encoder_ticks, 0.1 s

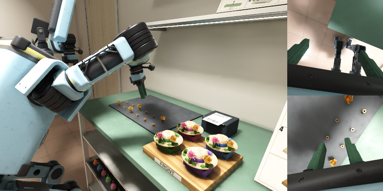R joints -12 141 53 109 104 -82 116, 523 -260 132, 13 -23 -96, -84 -54 1, 42. L joints 145 53 -73 129 -61 106 -98, 366 215 205, 0 0 -100, 0 -100 0, 110. Torso joints 257. Base. Camera -104 -849 407, 69 65 -31, 68 -73 0
1909,3649,2656,3291,3230,1121,3365,42,3694,2647,1212,3512,1358,3257,933,110,257,0,0,2048

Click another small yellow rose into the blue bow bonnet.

1799,3695,2769,3230,3179,1093,3327,42,3694,2647,1212,3512,1358,3256,932,110,257,0,0,2048
